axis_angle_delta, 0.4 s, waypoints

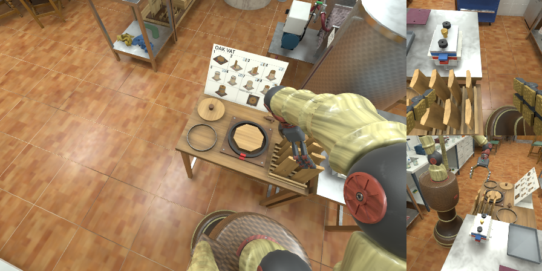R 455 24 1111, 7 -70 -71, -97 -20 10, 125. Base. Camera 29 227 1759, 37 23 -90, 53 -85 0

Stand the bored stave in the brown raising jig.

position: 0.1 -0.1 -3.9; rotation: 0.79 -0.42 0.44 0.7; gripper: 6.8
base: 0.0 0.0 0.0
